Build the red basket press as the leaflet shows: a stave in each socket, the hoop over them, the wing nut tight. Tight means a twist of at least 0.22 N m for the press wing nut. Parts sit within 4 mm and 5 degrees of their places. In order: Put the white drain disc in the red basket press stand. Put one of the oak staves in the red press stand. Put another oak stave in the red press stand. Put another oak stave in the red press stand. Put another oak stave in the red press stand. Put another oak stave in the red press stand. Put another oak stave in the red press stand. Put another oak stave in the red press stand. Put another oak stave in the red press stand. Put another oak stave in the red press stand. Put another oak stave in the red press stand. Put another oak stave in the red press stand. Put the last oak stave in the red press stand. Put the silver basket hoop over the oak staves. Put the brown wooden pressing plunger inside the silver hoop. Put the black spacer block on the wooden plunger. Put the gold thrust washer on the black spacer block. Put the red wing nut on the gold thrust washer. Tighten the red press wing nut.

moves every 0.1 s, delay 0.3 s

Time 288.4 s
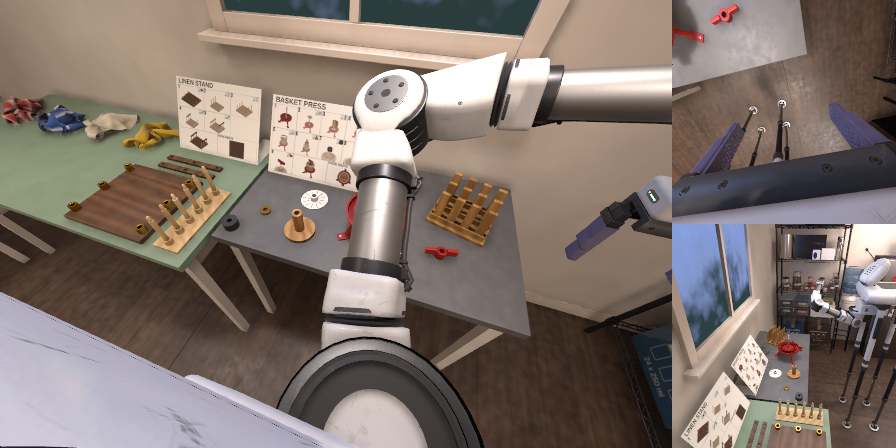C551 R598575292500600500595500468110e518541327

hold
R491501506
R476503515500498500500
R463506524498491500500
R456509528495482501460
R454511529493474501460
R454513529492467501460
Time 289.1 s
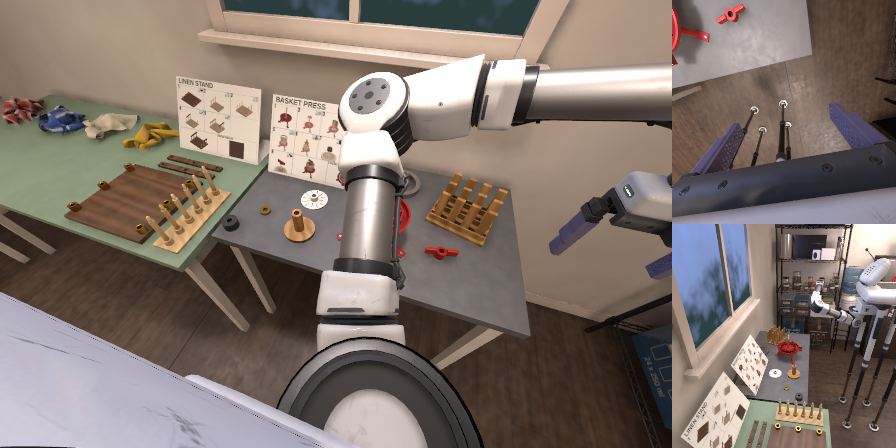C551 R592576296500600500595500470110e513542328

R455514529492464500500
R456516530491463499500
R458517531492464498500
R459517532492464497500
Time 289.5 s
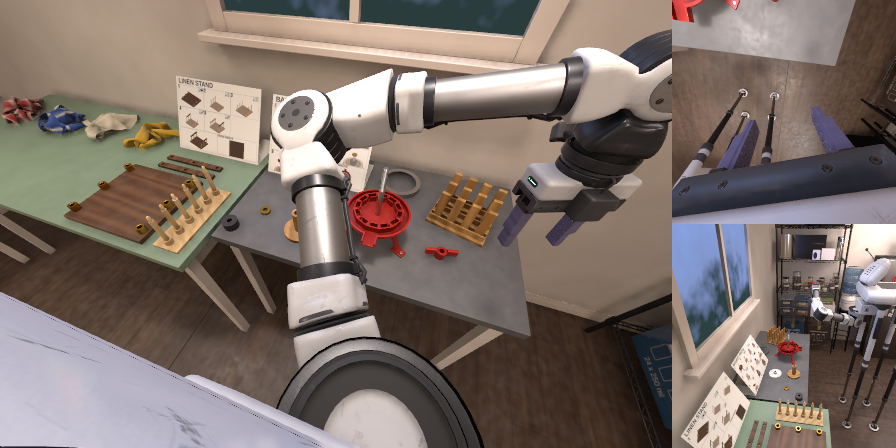C551 R573581308502600490600499509060e490548329

R461517532493464496500
R462518534493463495500
R462519535494463494500
R463520537495464493500e454519466
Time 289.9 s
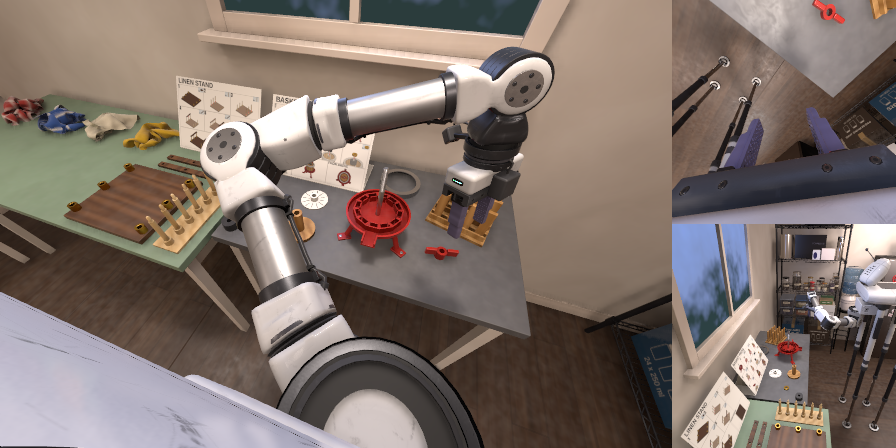C551 R556588320513598482582499557056e465556322

R464520538496464493500e460518466
R465520540497464492500
R466520541499464492500
R466521542500464492500
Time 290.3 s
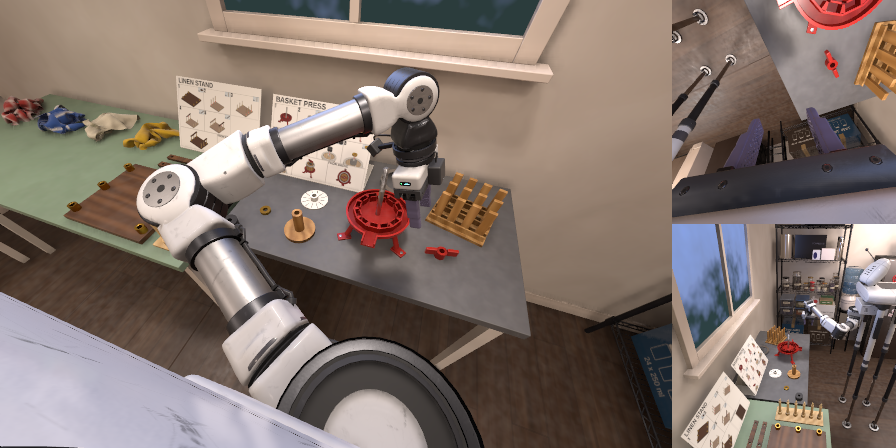C551 R540596335531594486542500591056e444564310

R467521543501463492500
R467522545502463492500
R467522546503463492500
R467523546504464492500
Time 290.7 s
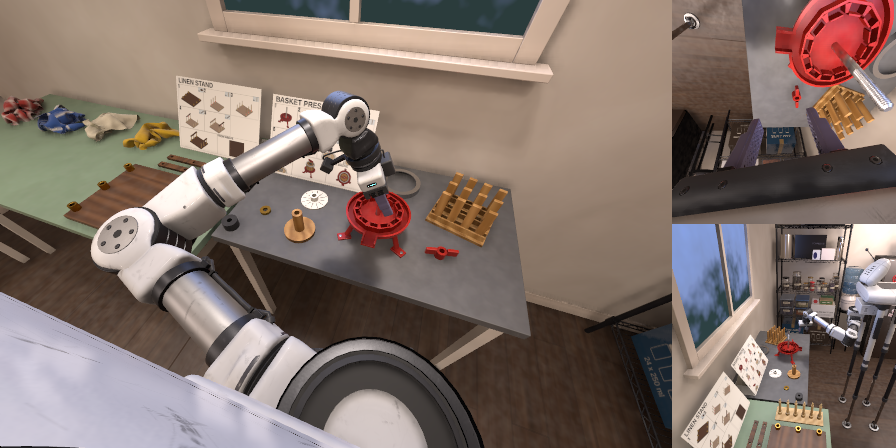C551 R526604351545589504492500600056e432573296

R468523546505464493500
R468523547506463494500
R469524548507463494500
R469525547508464495500e503517502
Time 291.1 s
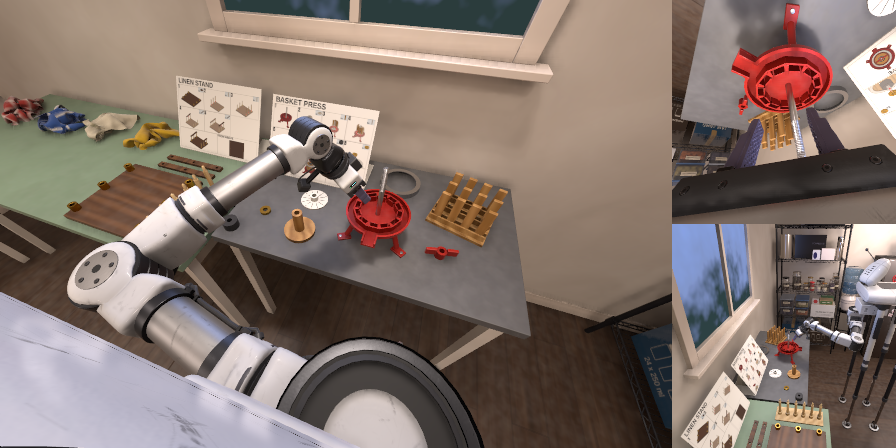C551 R512613370546583531443500582056e426579287

R469526546508464496500e508523509
R468526546508463498500
R469527546509463499500
R470528545509464500500
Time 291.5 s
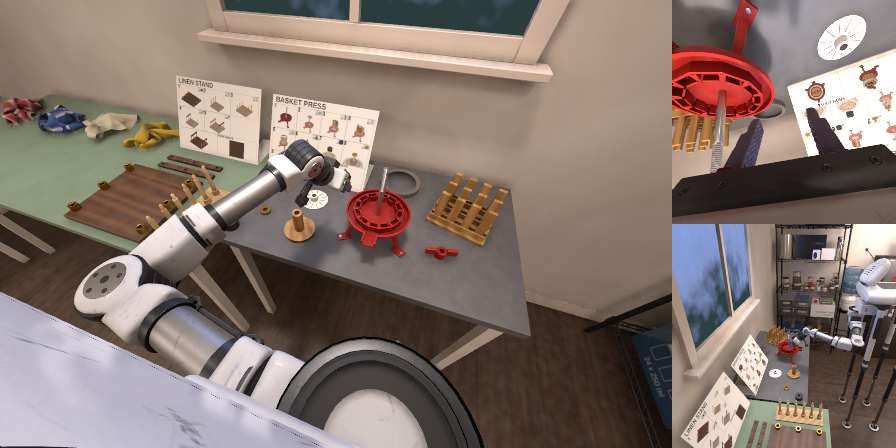C551 R498623389528576558410501543056e425585284

R472531542508471500500
R475534539506480501500
R480534531503489501500
R488531521
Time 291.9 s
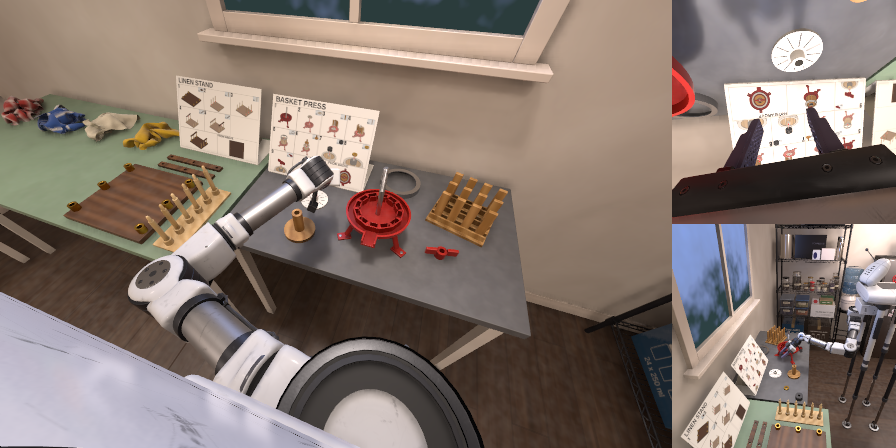C551 R485635407496569573400501494056e431596291

R494521511
R499509505
hold
hold
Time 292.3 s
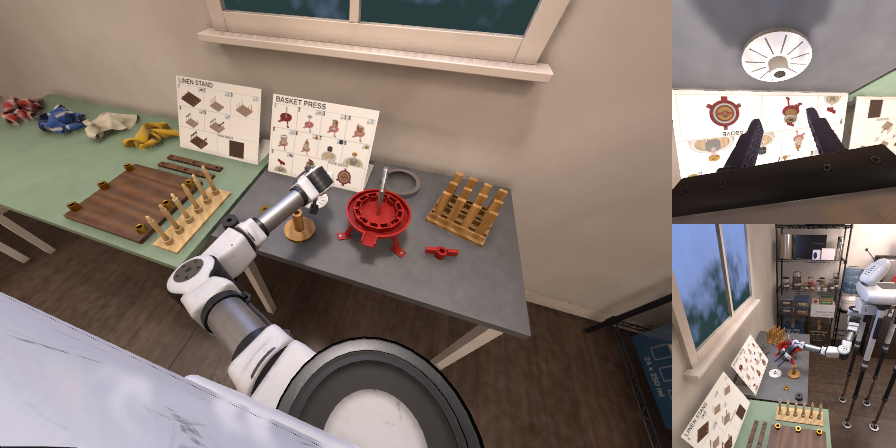C551 R477648418486566574402501480056e438605297

R500502501
R498514504
R497527507e507509503
R497533506e508511502
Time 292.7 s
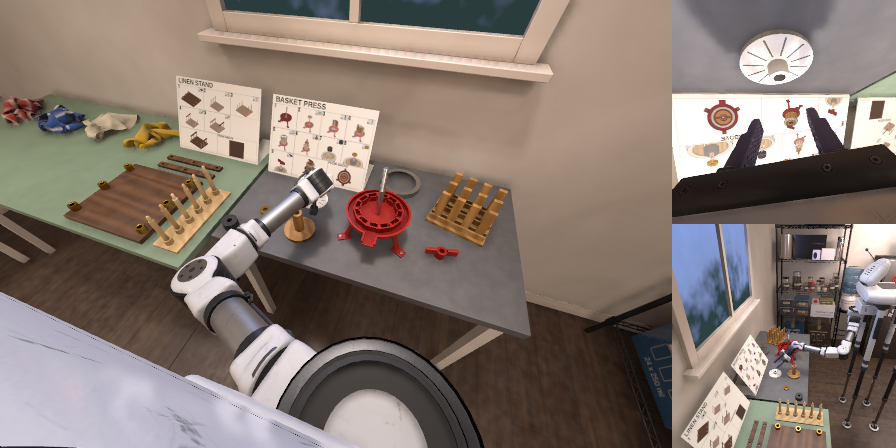C551 R477649419485566574402500480056e439606298

R498529505
R500526502
R500522501
R499513500
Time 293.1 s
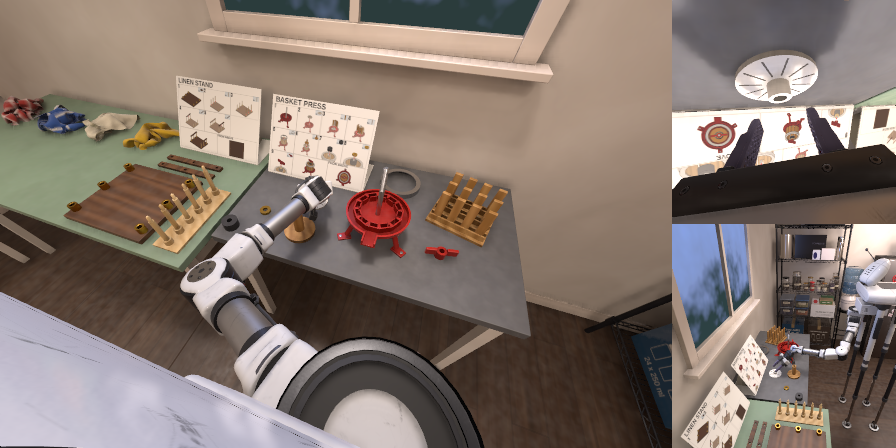C551 R476660421485566574402500480056e442610298

R500504500
hold
R500500499500500500460
R500500500500500500460
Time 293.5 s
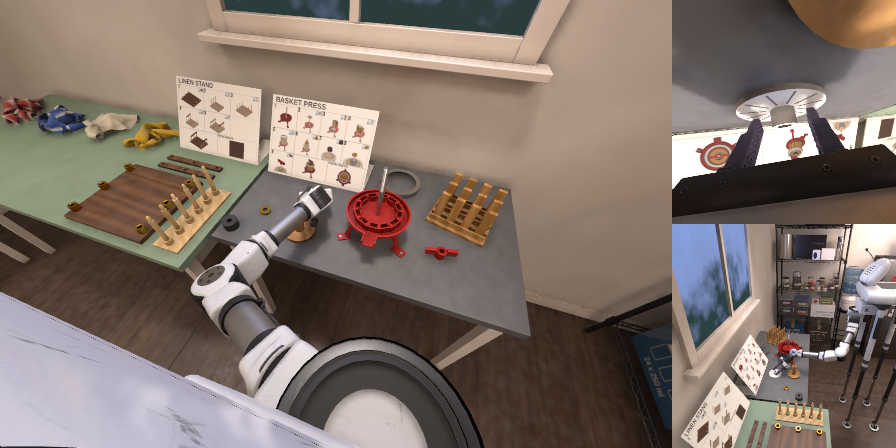C551 R476667422485566574402500480056e444614298

R500500500500500500460
R500500500
R500500500500500500471
hold
R500498499
R501483497500501501500
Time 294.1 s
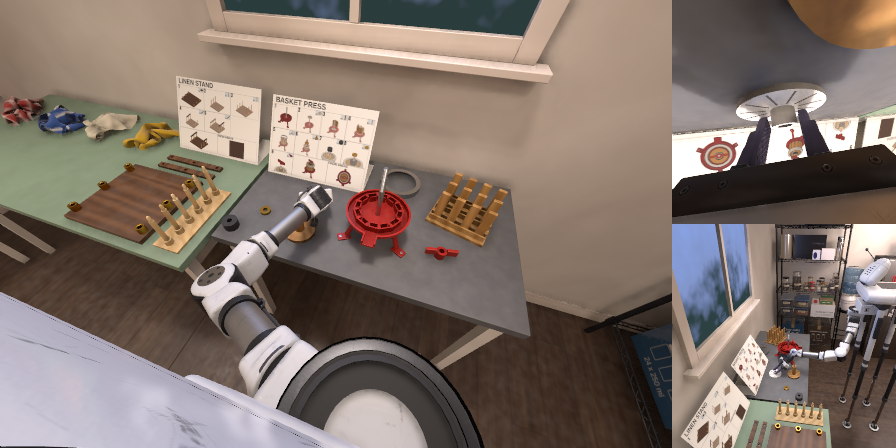C551 R476667422485566574402500480029e444614298

R504466493500502501500
R508453487500507500500e480476492
R512451480500511499500e476471488
R513450477500514500500
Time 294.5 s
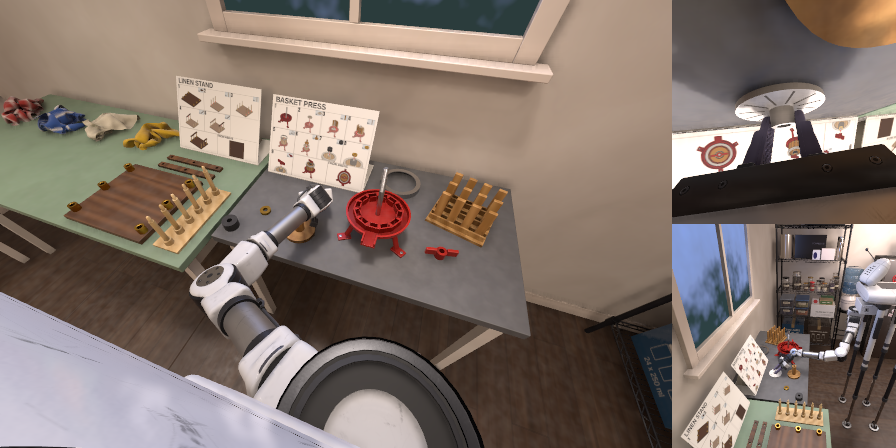C551 R476665421486566574402500481027e443613298

R515450476500515500500
R516450475500515500500
R516450474500514500500
R516451474500514500500
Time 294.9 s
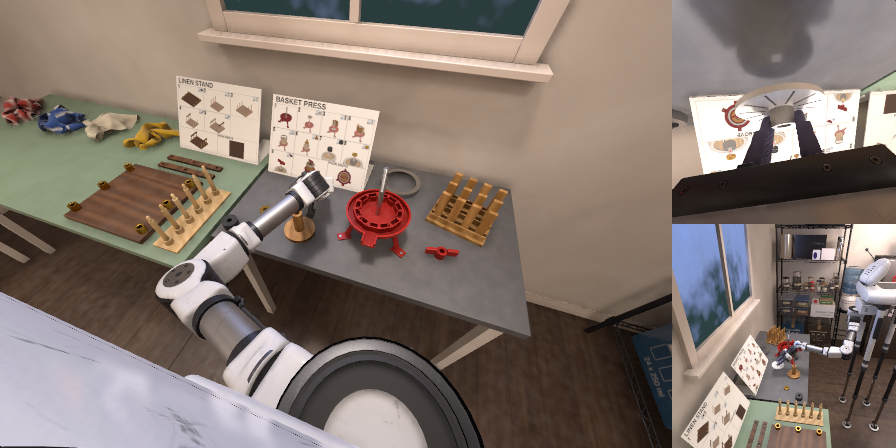C551 R480645414495565576400500494027e435603293

R516451474499515500500e486464486
R517451473499515500500e488464486
R517451472500515500500e490468485
R517453472500514499500e491473485
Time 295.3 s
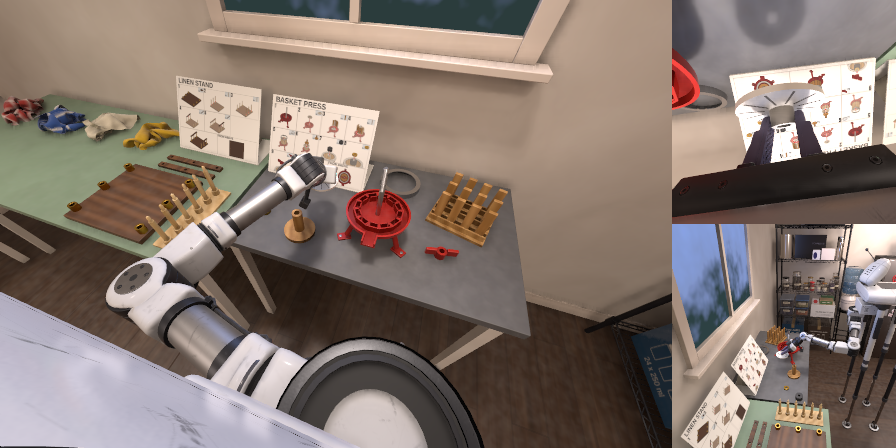C551 R487625404510565575401499514027e427591287

R516456473500512499500
R513468477500508500500
R509479483
R505491491
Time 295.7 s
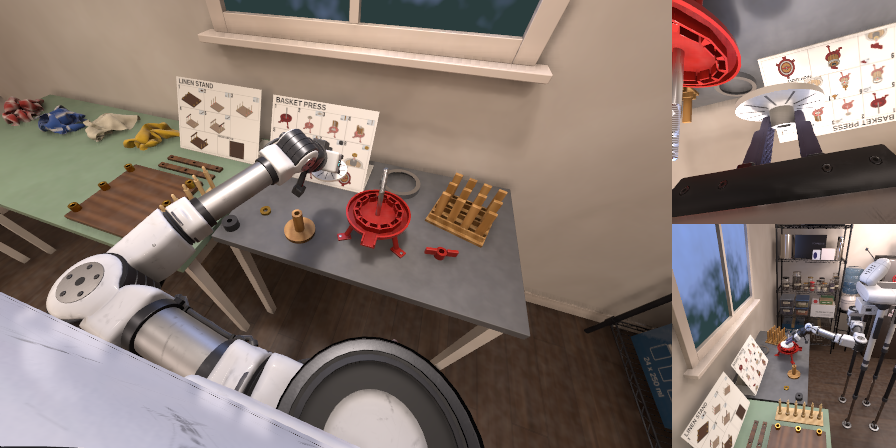C551 R494606392525566571406499534027e423578281

hold
hold
hold
R516499499
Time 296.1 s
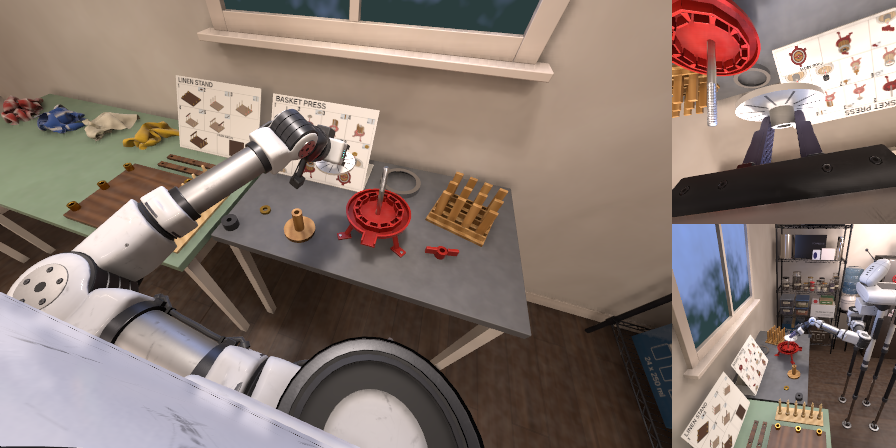C551 R498595385530566569409499540027e421572277

R532499498
R545500497
R547500496
R548499496
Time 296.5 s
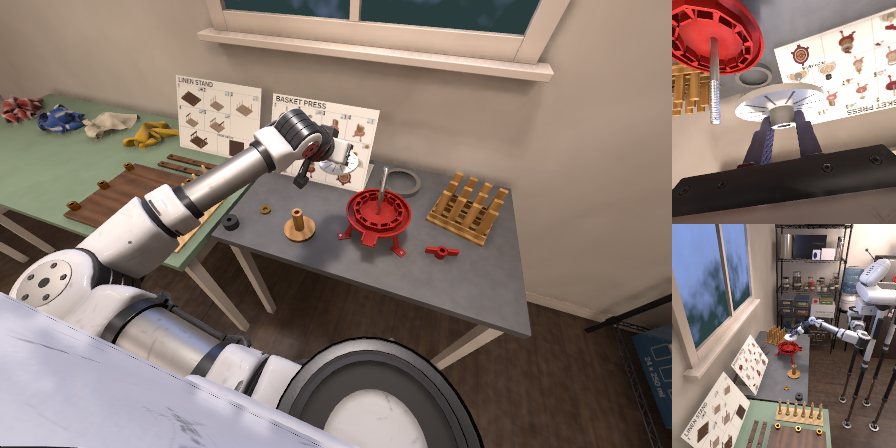C551 R504595385530566569408499540027e423571281

R546499496
R539501497
R530505498
R517509499
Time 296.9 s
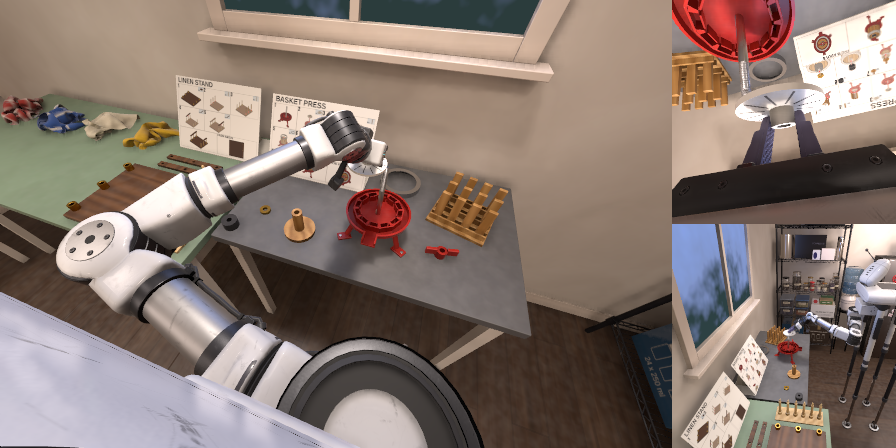C551 R521595384530566569408499540027e428569291

R506515499500500499500e502504503
R500526499e498514499
R499537499e498522499
R500545500
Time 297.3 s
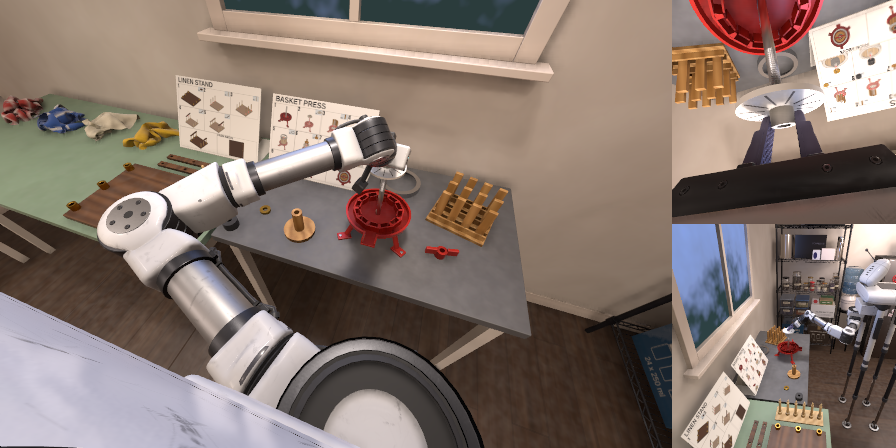C551 R532597383530565569408499540027e435568300

R500548500
R501547500
R500547499
R500548499e502528497
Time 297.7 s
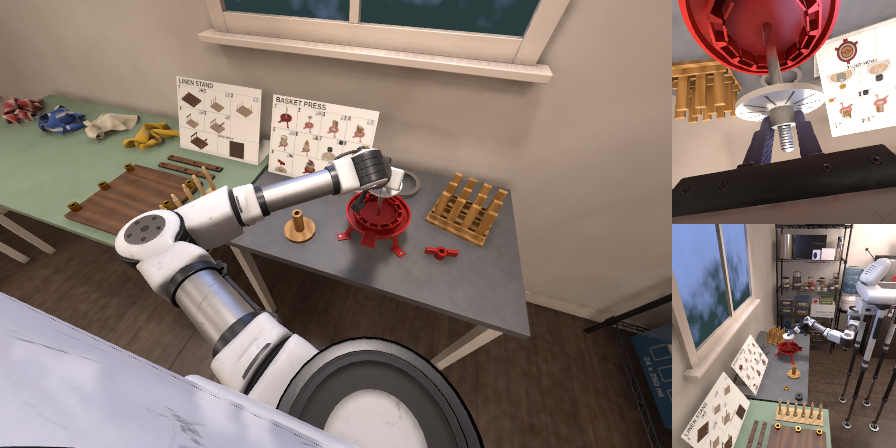C551 R532614383530565569408500540027e434577300

R500546499
R500537500499501500500
R500527500499501500519
R500515499500500500500
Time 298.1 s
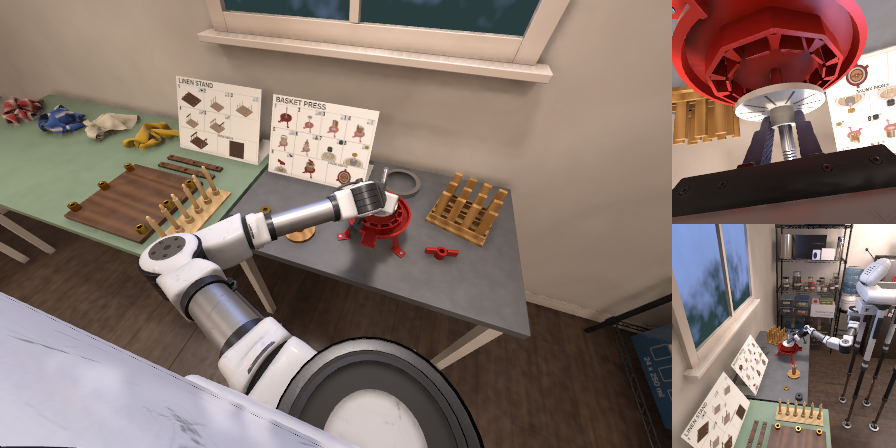C551 R532633383530565569408500540027e435590299

hold
hold
hold
hold
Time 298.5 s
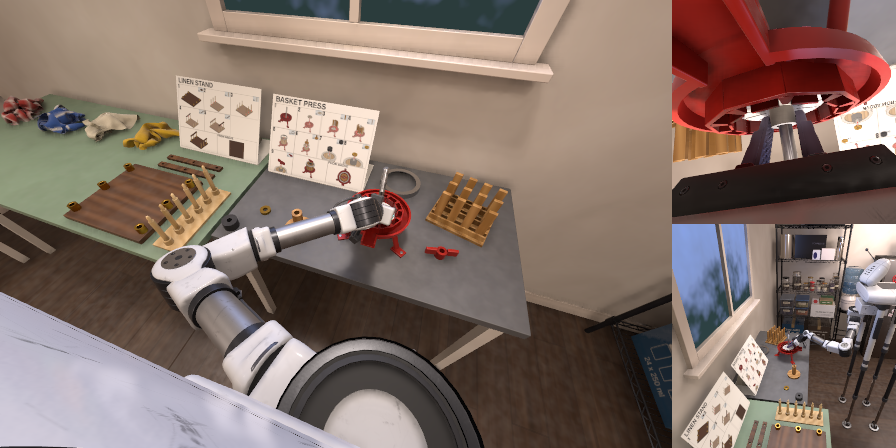C551 R532643383531566569409500540037e436597297

R499498499
R495489489
R491479479
R492477476
R498481478499503501500e490480492
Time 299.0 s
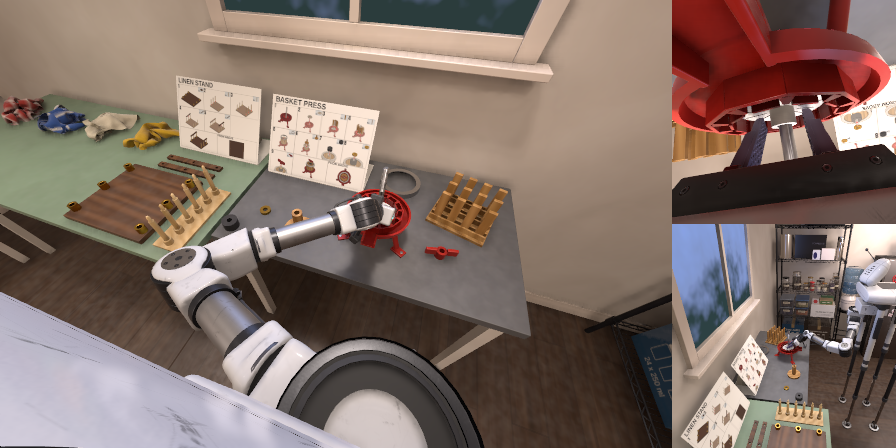C551 R532643383530566569409500540046e435597297

R508487479494514504500e495462502
R517491478489525507484
R522493479487531509500
R524493480488534511500
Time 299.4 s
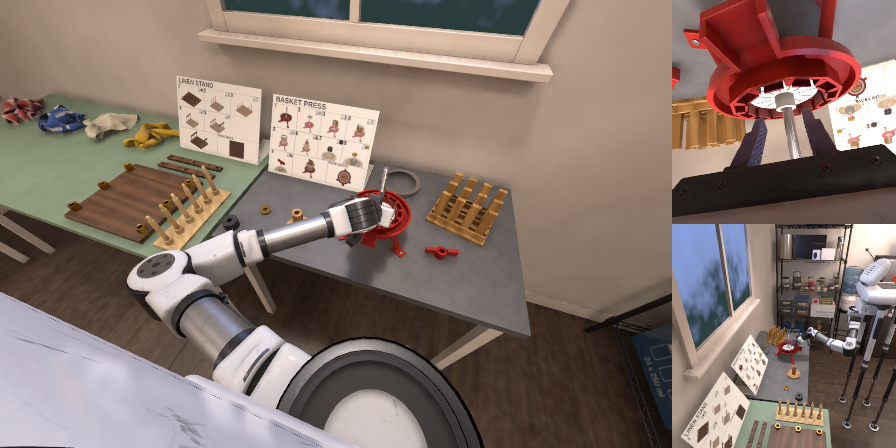C551 R529635374531566569409500541046e431592292

R525493482489535513500e523460526
R526493483491535514500e529478530
R527495486492535514500e533489533
R526496489494535515500
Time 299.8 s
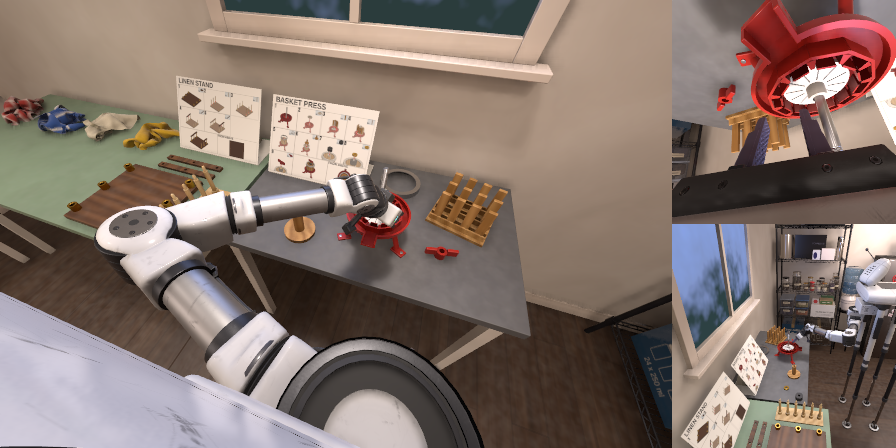C551 R537632366544580542432499573032e433570298

R526496493496535516500
R525497496499535517500
R524498500501535517500
R524499504503535517500
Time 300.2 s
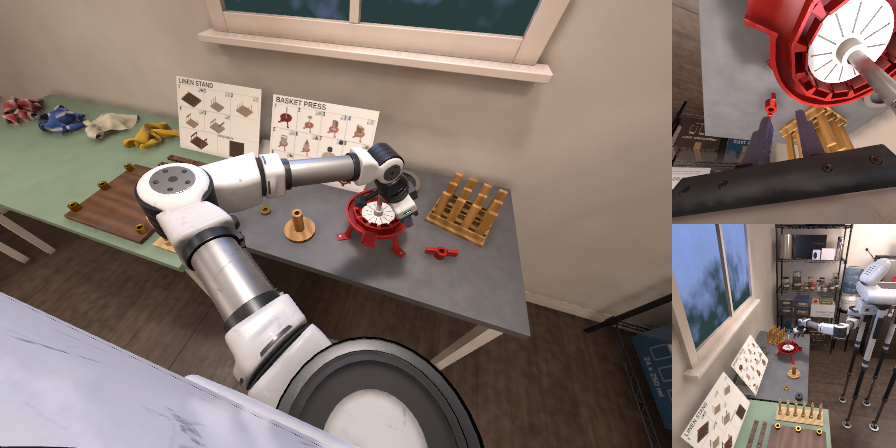C551 R548629360539591510475500597030e446563311

R524500507505535516500
R523501509507533515500
R521505509506524511500
R519508508504514506500
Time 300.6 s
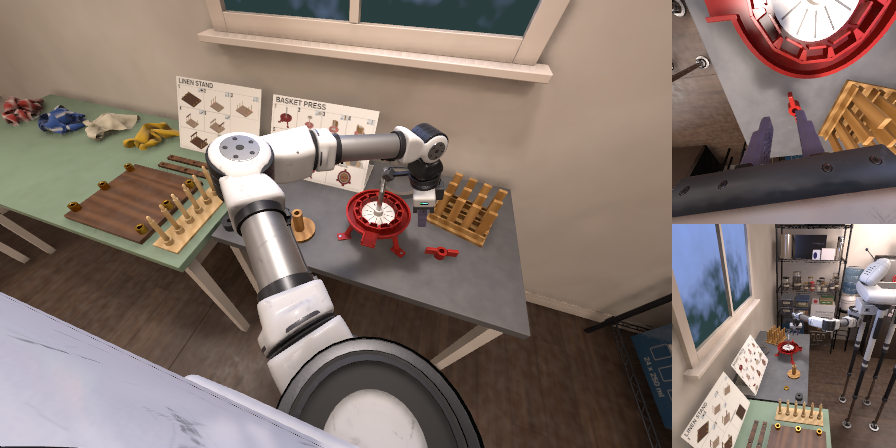C551 R558628359518598496525500597030e466559324

R512507505502506502500
hold
hold
R499500500
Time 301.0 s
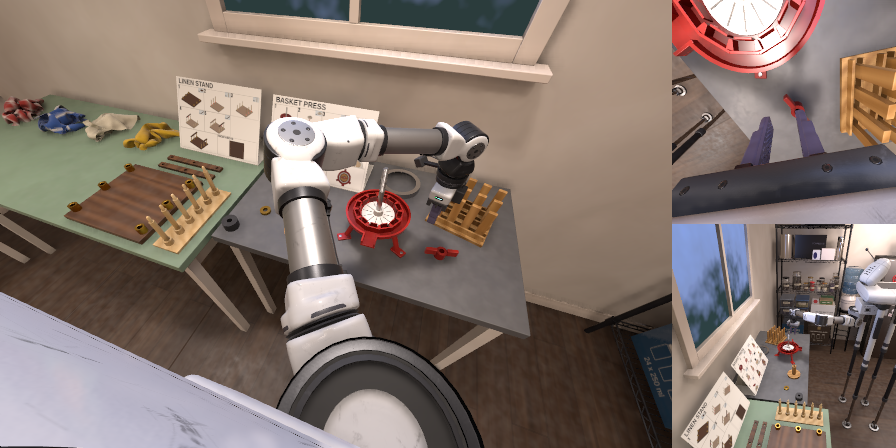C551 R567630363501600499557500582030e483558330

B501500500
B509498500
B522496500
B538493500
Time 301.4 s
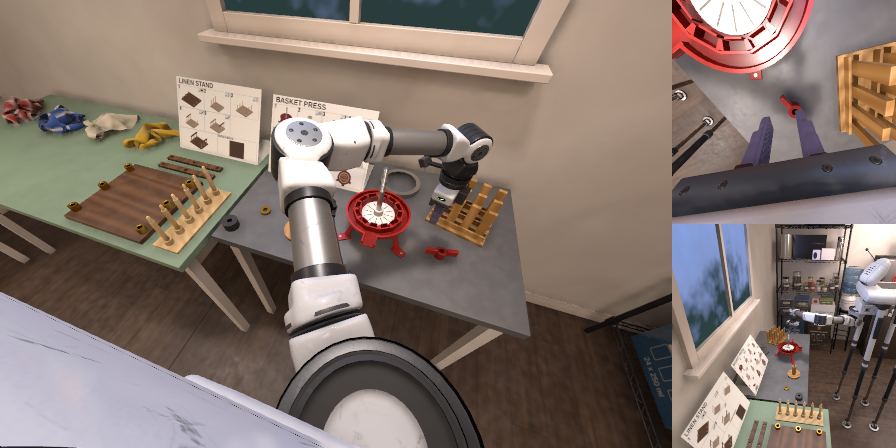C551 R568631363500600500559500581030e485558330

B551491500
B558489500
B558489500
B552490500
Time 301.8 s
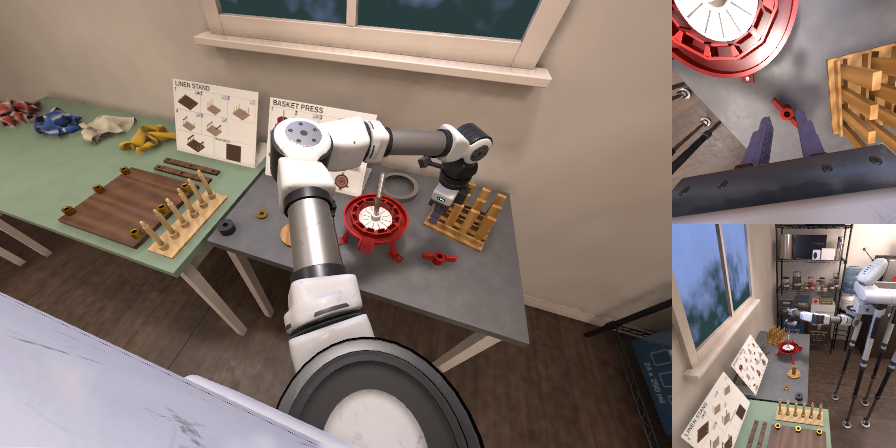C551 R568630363501600501559499581030e485558331

B541492500
B525495500
B509498500
hold
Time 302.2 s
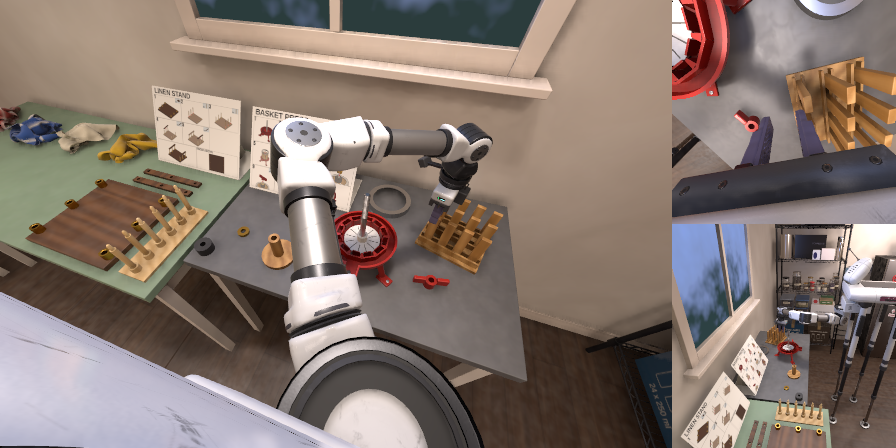C551 R568631363500600500559500581030e484558330

hold
hold
hold
hold
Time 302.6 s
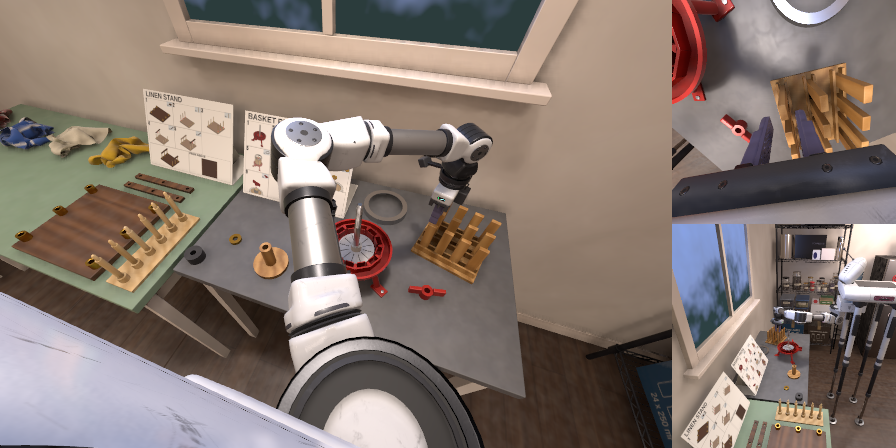C551 R568631363501600500559499581030e485558331

hold
R502514499
R503528499
R502533499
